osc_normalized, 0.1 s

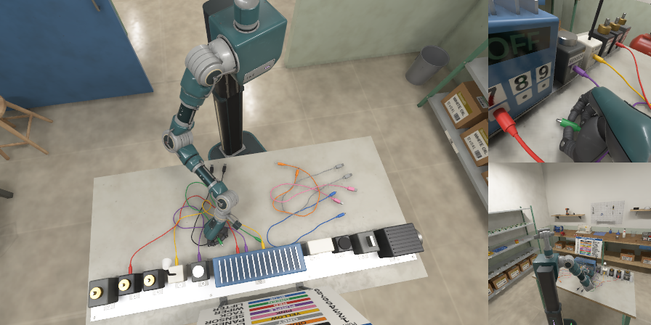R 474 -425 -2, 42 -2 -91, -4 -100 0, 2, tips 18 34 106, 19 56 108, 6 45 63, -10 44 55, -22 42 51. Base. Camera 618 -411 1142, -31 23 -92, 57 82 1

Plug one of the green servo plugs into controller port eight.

[0.003, 0.002, 0.006, 0.000, 0.000, 0.000, 1.00, 0.000, 0.000, 0.000, -0.004, 0.017, 0.008, 0.000, 0.000, 0.000, 0.000, 0.000, 0.000, 0.000, 0.000, 0.000, 0.000, 0.000, 0.000]
